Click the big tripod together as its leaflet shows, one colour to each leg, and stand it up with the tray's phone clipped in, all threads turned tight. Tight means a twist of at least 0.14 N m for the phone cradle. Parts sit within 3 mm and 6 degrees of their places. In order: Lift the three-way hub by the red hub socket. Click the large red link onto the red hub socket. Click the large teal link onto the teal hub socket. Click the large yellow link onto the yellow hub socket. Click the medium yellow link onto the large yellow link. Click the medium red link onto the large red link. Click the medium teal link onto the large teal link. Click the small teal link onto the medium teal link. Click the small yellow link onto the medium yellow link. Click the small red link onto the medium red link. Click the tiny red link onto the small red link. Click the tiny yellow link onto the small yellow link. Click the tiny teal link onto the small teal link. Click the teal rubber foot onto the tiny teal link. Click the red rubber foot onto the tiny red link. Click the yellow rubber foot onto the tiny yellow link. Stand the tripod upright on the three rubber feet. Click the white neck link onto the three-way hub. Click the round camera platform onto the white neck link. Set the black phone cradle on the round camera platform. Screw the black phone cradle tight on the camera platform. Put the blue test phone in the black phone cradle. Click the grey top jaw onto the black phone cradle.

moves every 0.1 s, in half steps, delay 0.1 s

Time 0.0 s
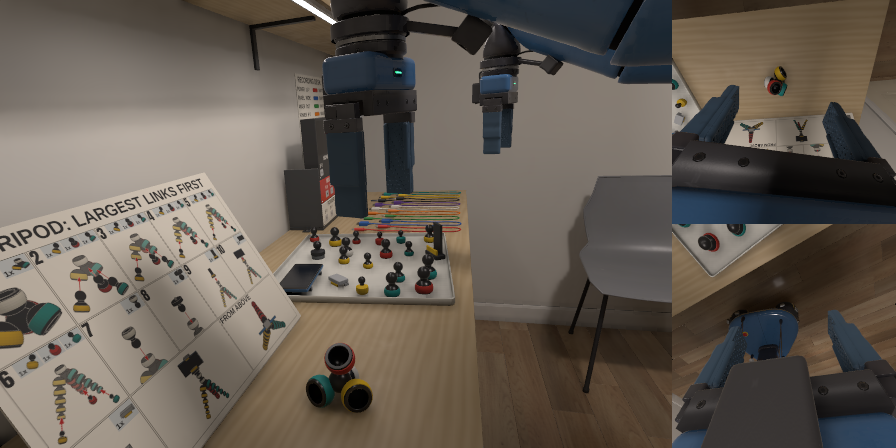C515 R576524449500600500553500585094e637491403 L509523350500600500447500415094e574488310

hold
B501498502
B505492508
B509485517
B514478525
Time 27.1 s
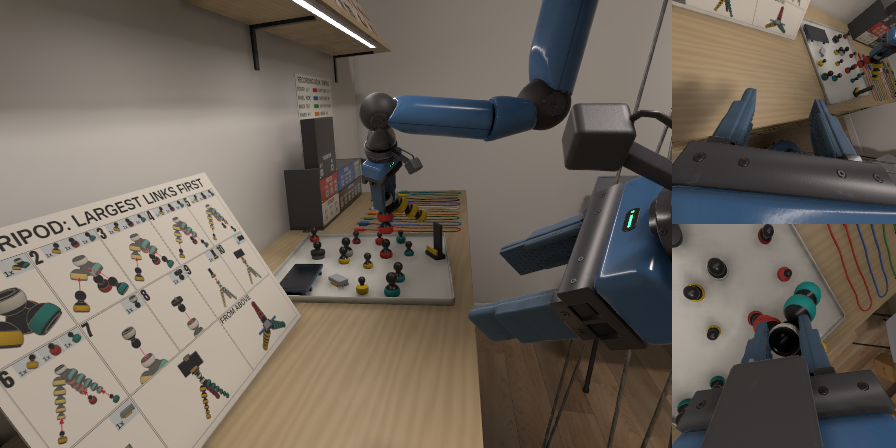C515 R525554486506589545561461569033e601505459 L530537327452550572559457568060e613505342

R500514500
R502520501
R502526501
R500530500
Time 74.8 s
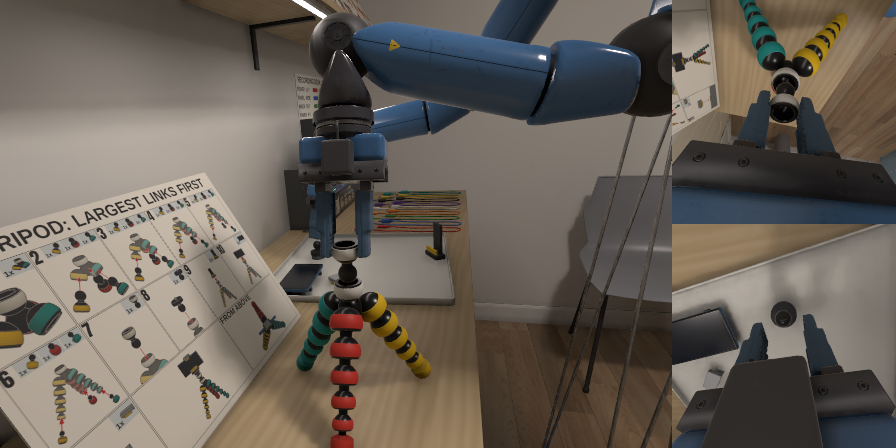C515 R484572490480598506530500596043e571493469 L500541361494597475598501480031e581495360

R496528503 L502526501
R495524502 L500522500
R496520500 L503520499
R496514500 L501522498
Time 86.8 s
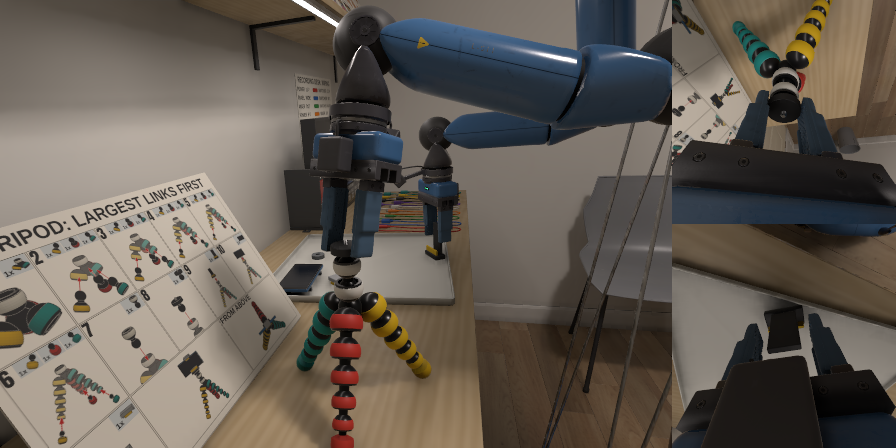C515 R554575478500600500527500404054e629505456 L500540362483597481575500434034e587498358

L501522498
hold
R496500498500500500460
R498500499500500500460
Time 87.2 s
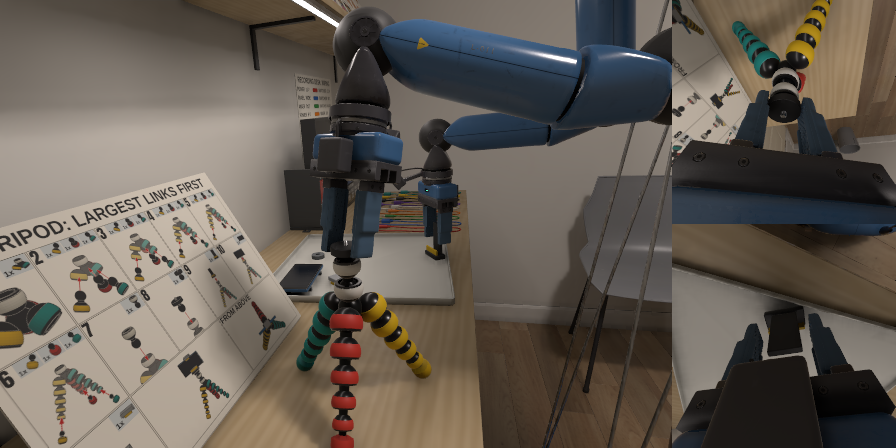C515 R553576478499600500527500404054e629505456 L500540362483597480575500434034e587498358

R498500499500500500460
hold
hold
R496500498501500498460
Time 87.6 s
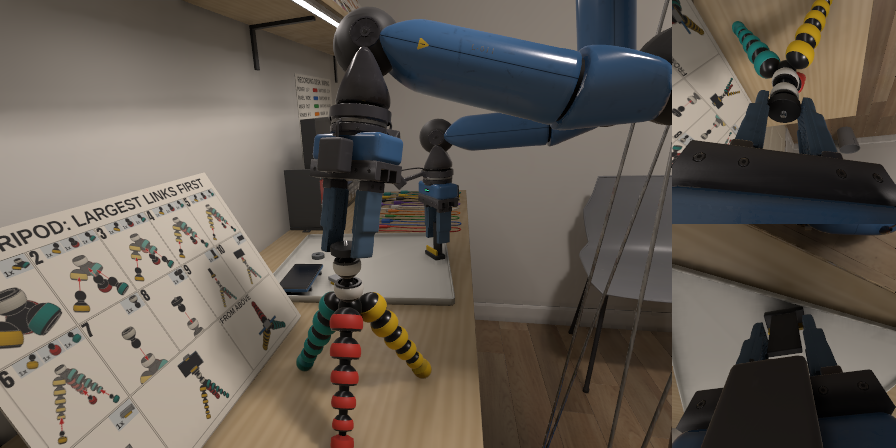C515 R553576478499600500527500404034e629505456 L500540362483596480575500434034e587498359

hold
hold
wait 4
R494500499
R493500501
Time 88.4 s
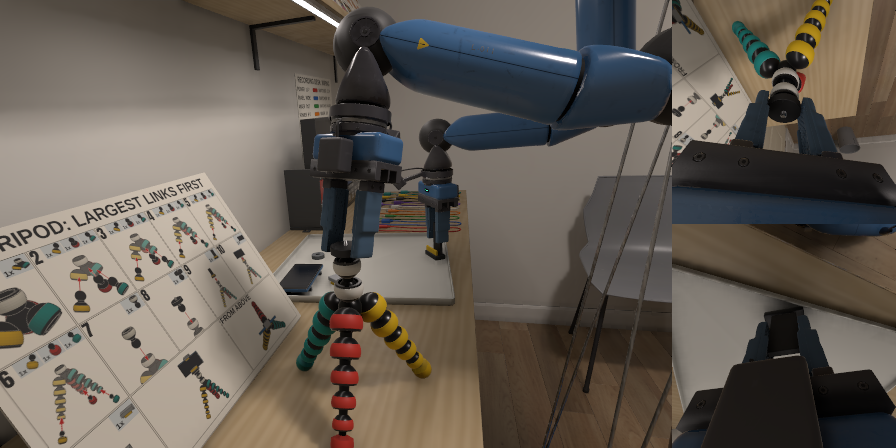C515 R553576478500600500527500404031e629505456 L500540362483596480575500434034e587498359

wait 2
R496500498
L501520498
L501512498
L501506498502500496516
L501504498
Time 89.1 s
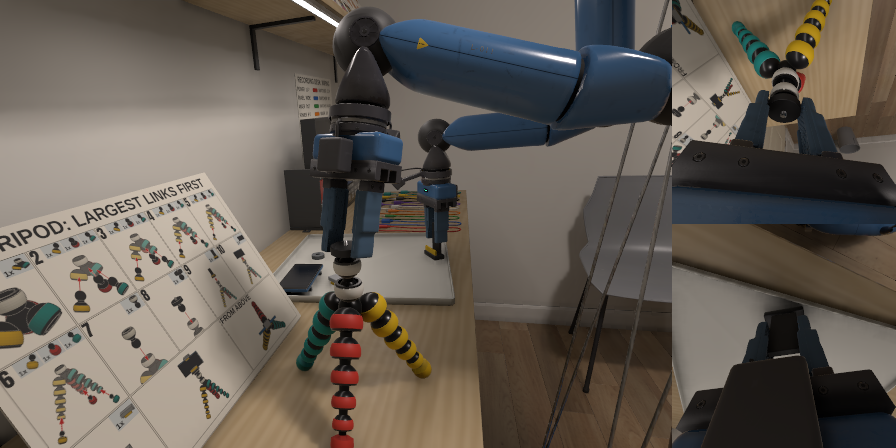C515 R553576478500600500527500404031e629505456 L500540362483597480575500434034e587498359

hold
hold
hold
hold
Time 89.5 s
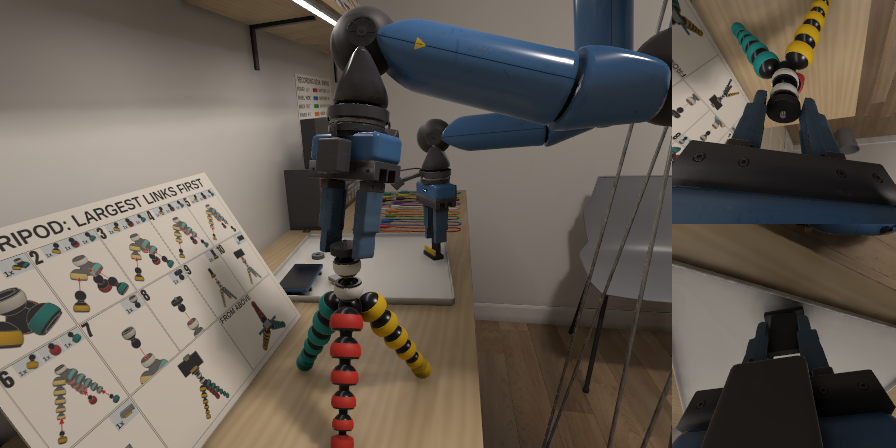C515 R552576478500600500527500404031e629505456 L500540362484597481575499434045e587498358

R500498500 L500498500
R500480500 L503486504
R498462495500494500500 L505474503
R484458465500462500500 L512462493504508500500
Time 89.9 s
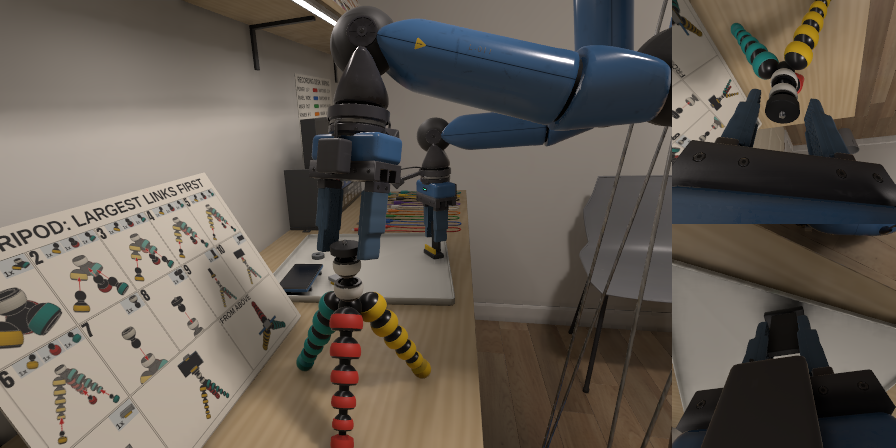C515 R552573478500600500527500404031e629505456 L501538362484597481575499434050e587498359

R468462433500428500500 L519456480511518496500
R459464415500410500500 L520466459516528495500
R456464407500402500500 L520480441520534496500
R455462406498400499500 L519490434521538502500
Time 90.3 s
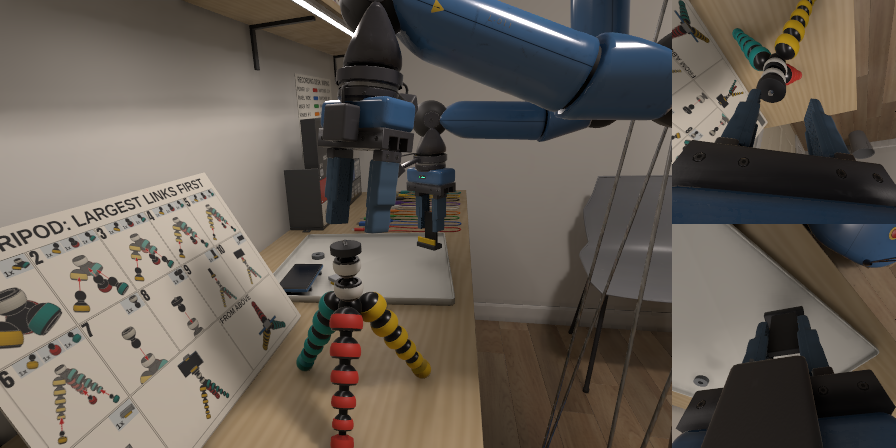C515 R547565466500600501567501426031e626505458 L504531358484598490566503425050e588499355

R455462406498402499500 L519492434521538508500
R456462407498402499500 L518494435519538511500
R456462407498400499500 L518494435517538515500
R455460405500400500500 L518494435516536521500
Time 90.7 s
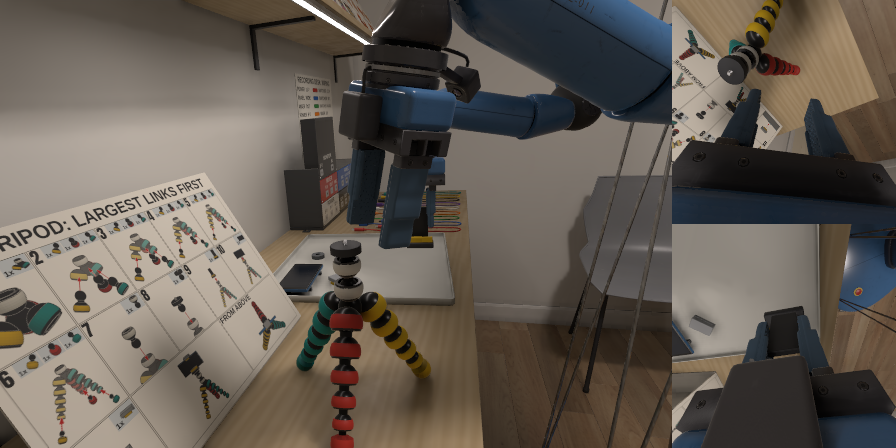C515 R535556442500600500600500502031e612506458 L509529341478597514537521409050e595501346

R455460405500402500500 L516496435514534527500
R455460405500402500500 L514496431510532529500
R456460403500402500500 L514496431507532532500
R456460403499402502500 L513496433502530537500
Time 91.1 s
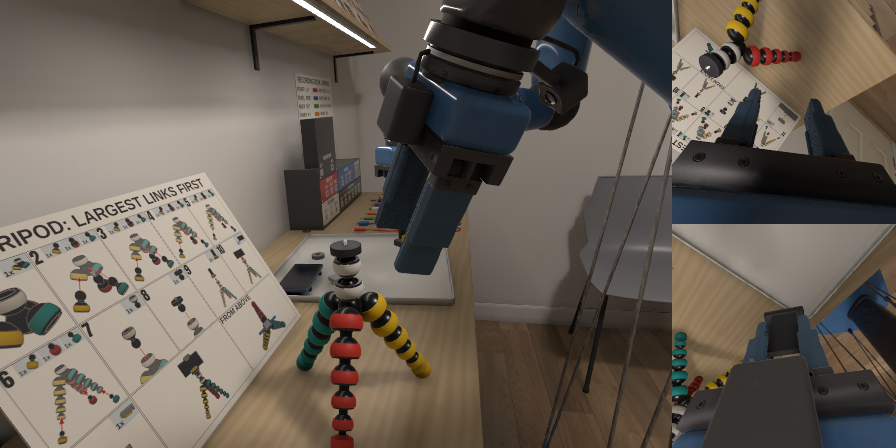C515 R527548424499600501577500564031e600504453 L512528328467590528511534406050e600502342

R458458404497402501500 L513496437499526538500
R458458404500402500500 L511498450498518530500
R458458404500402500500 L508498466497512521500
R460458405500402500500 L503498484497506510500
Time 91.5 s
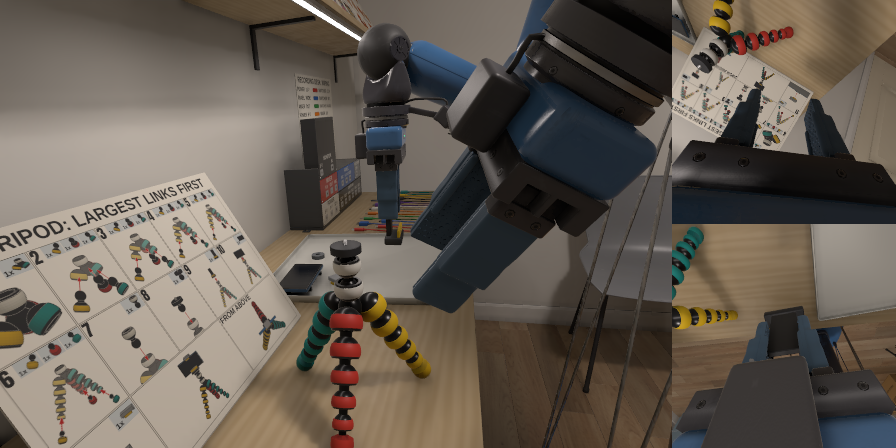C515 R517539402499600500512500599031e585498441 L514527315451579537483534407050e605503338

R460458405500402500500
R460456405500402500500
R460456405500402500500
R462454406500402500500 L500500500
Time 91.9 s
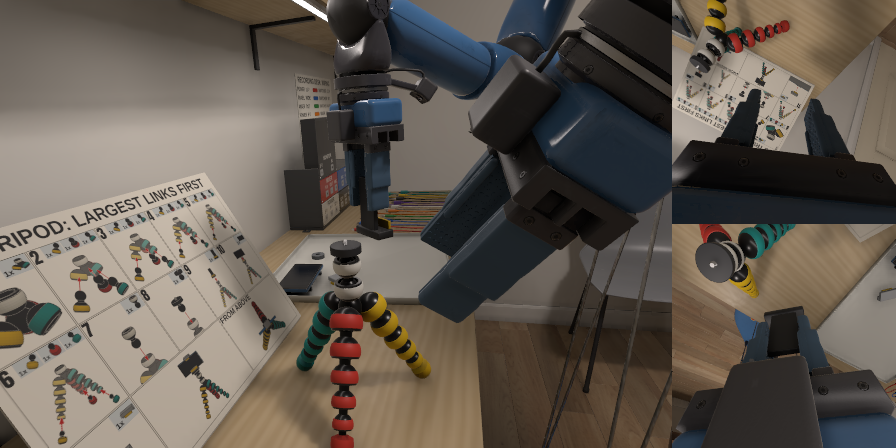C515 R508530381500600500441500581031e572487427 L515527312448577538479532407050e606503338

R465456412500408500500
R475472437500434500500
R487488463499460502500
R494496486499482502500
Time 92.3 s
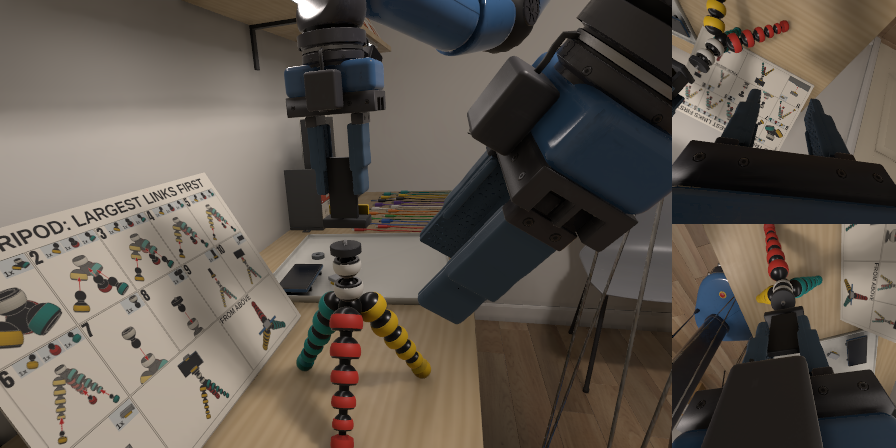C515 R501522362500600501404500528031e562470413 L515527312448577538479532407050e605503338

R498498499
hold
hold
hold
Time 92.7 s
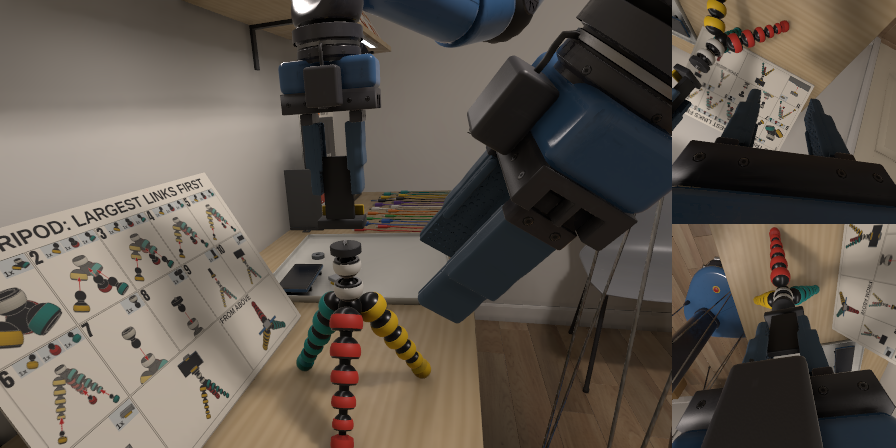C515 R500521361500600500402500520031e561469412 L515527313448577538479532407050e605503338

hold
R503500499
R504500500
hold
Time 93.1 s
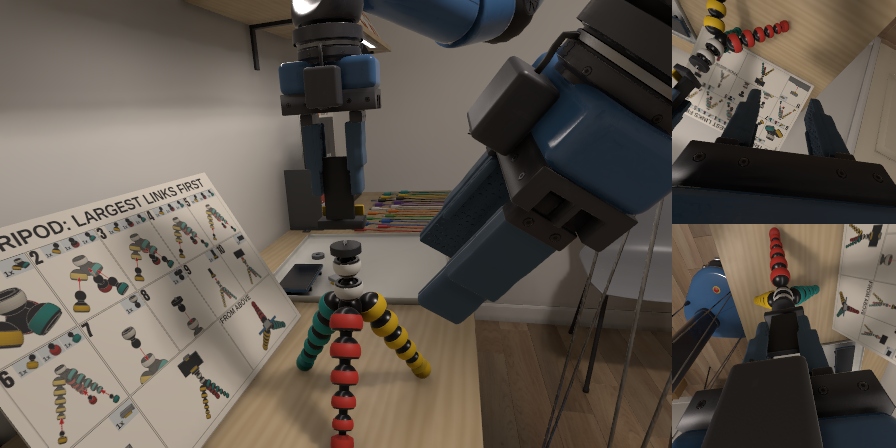C515 R500522360500600501402500521031e561469412 L515527312448577538479532407050e605503338

hold
hold
hold
R500502500
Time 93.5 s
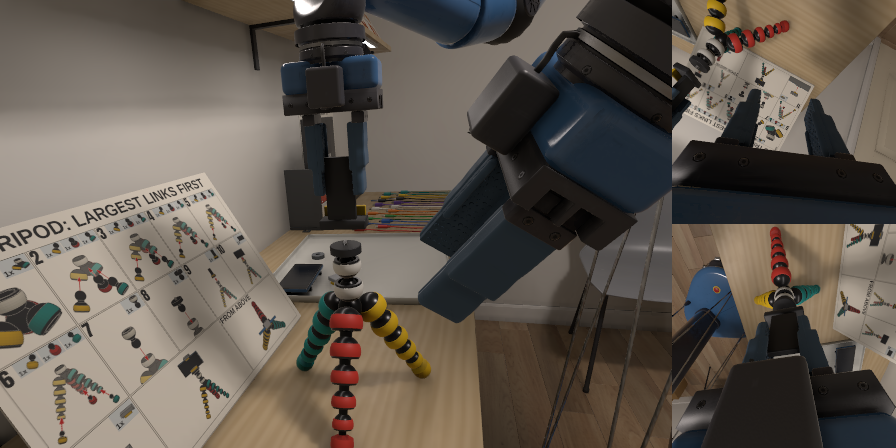C515 R500522361500600501402500521031e561469412 L515527312448577538479532407050e605503338

R498506499
R498512499501500498500
R500516500
R502516501
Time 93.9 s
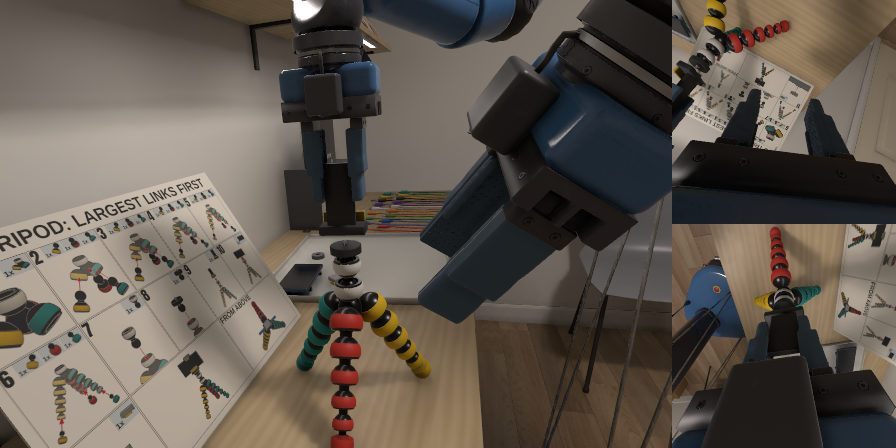C515 R500524360501600501402500521031e561468411 L515527312448577538479532407050e605503338

R502514501
R500508500
R500504500500508500500
R497504501500548500500
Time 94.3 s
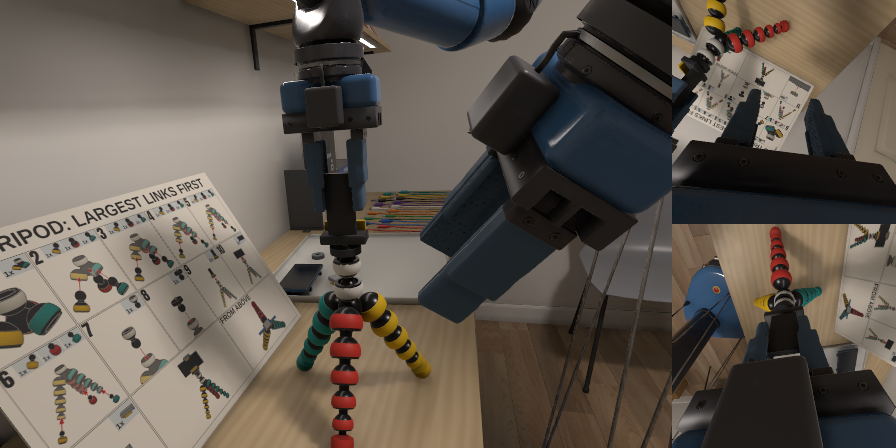C515 R500526360500600501402500521031e561468411 L515527312448577538479532407050e605503338

R496504503500594500500
R496504505500614500500
R496504505500618500500
R497504505500618500500
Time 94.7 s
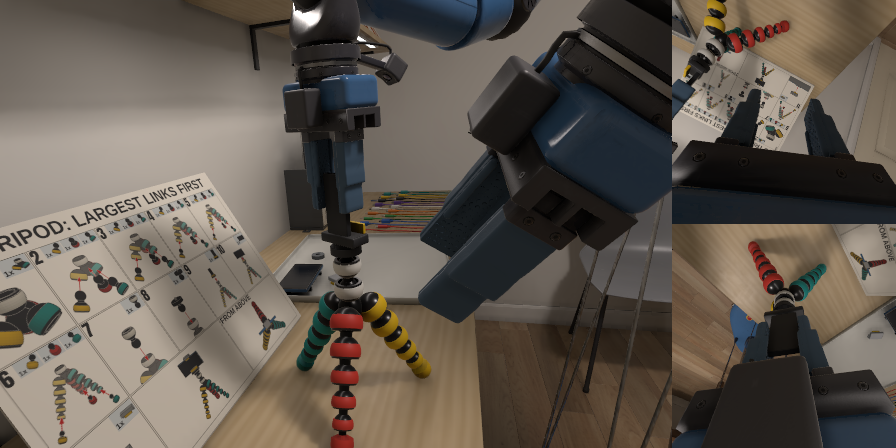C515 R499526361501600501438500579031e560467411 L515527312448577538479532407050e605503338

R499504506500618500500
R501504507498618499500
R501504507498618499500
R504504506500618500500
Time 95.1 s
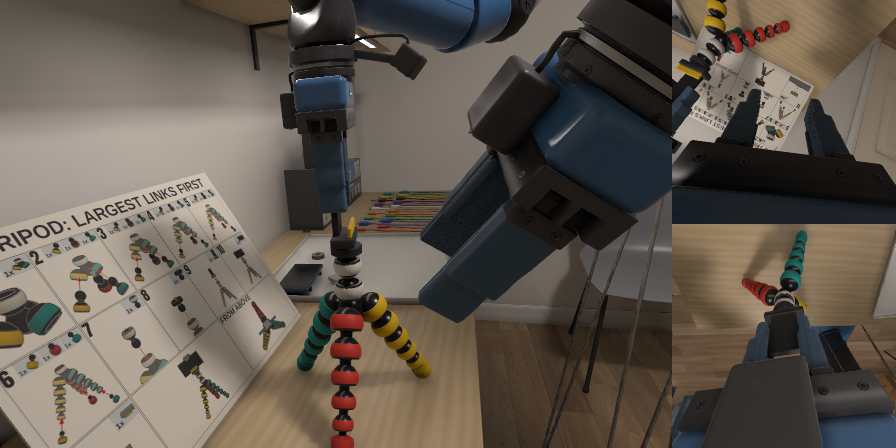C515 R499526362501600500523500597031e560468413 L515527313448577538479532407050e605503338

R505504504500618500500
R505504503500618500500 L500500500
R505504503498618499500
R506504501498618499500
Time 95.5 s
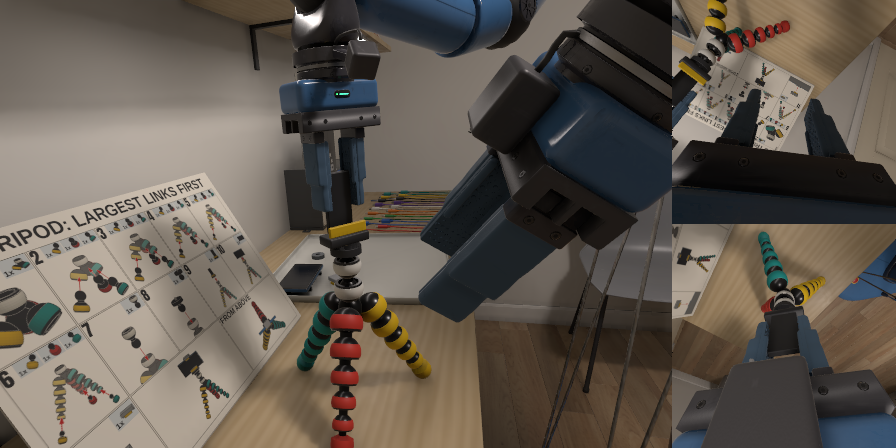C515 R499526364501600499590499543031e561470414 L515527313448577538479532407050e605503338

R507504499500618500500
R508504497500618500500
R506504496500610500516
R504504497500568500500
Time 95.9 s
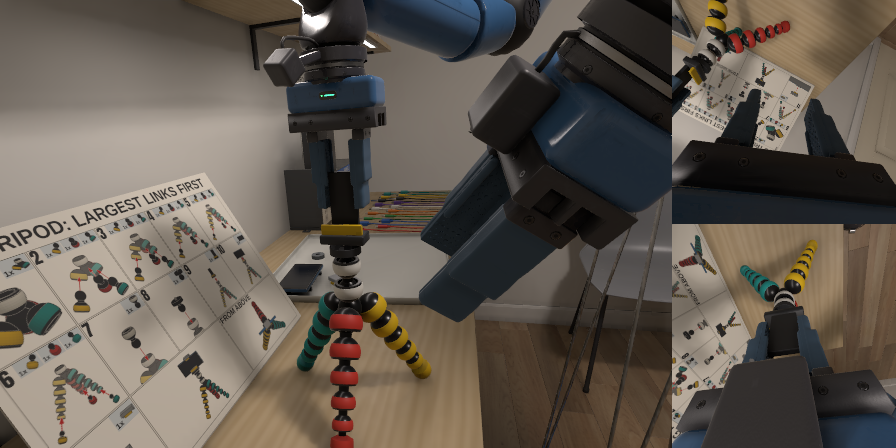C515 R501526364500600499590500457031e562472415 L515527313448577538479532407050e606503338

hold
hold
R500500500498494499500
R500498500500452500500
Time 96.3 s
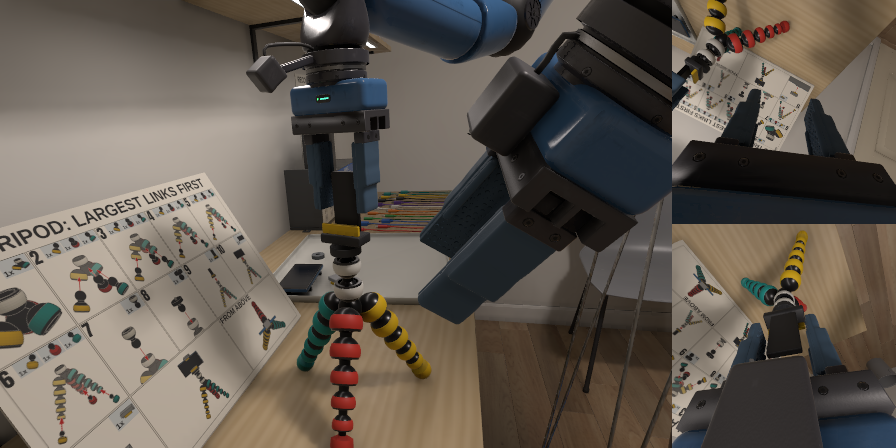C515 R501527363500600499582499442047e563473415 L515527312449577538479532407050e606503338

R501498503499406502500
R502498501500386500500
R500500500500384500500
R498498499500382500500
